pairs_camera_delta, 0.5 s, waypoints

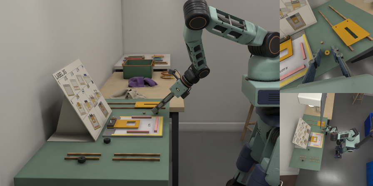R 85 71 1807, -66 64 40, 33 -22 92, 40. Base. Camera 514, -2 -97 -23

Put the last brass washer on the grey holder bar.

position x=+0 y=+0 z=+0 grip=-40
